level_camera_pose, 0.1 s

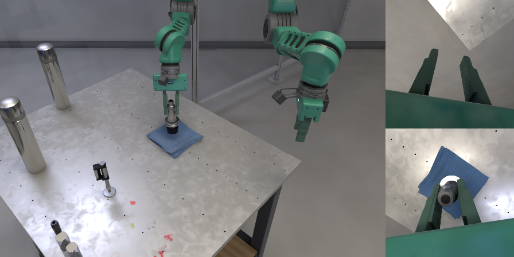R -72 663 864, 0 91 -42, -100 -1 -2, 26. L 291 573 660, 0 100 0, 17 0 99, 40. Base. Camera 770, 0 64 77, 100 0 0
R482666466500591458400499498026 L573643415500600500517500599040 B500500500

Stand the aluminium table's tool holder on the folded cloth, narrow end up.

R483666466501591458400500497000
